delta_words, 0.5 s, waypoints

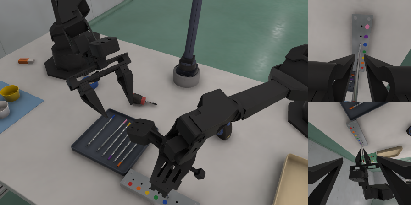R -83 426 470, 45 72 -53, 77 -2 64, 66. L 32 546 352, -15 98 13, -50 4 -87, 18. Camera 637, 0 66 75, 100 0 0

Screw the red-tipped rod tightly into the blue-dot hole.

R right 0 close 1 L left 1 up 3 tipnear 1 ccw 58 tipright 1
